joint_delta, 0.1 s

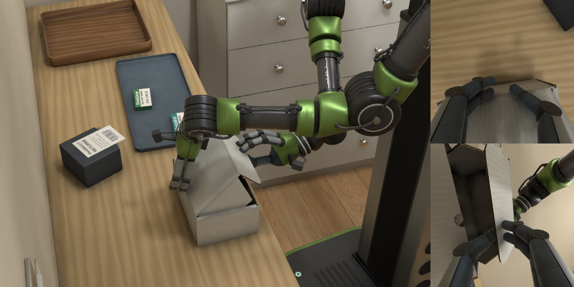R joints -65 -19 81 -77 -62 109, 400 -51 142, 95 -6 30, -30 3 95, 0, tips 0 -9 146, 12 7 146, -12 8 145. L joints -25 18 73 35 -77 83, 564 -60 101, 29 -2 -96, -38 -92 -9, 24, tips 0 21 145, 12 -20 147, -12 -20 147. Torso joints 758. Base. Camera 914 980 1114, -30 -71 -64, -91 41 -2

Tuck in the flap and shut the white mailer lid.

R516510476482516515500t500518491i500487494m500485493 L500499499500498500501t500502500i500500500m500501500 B500500500
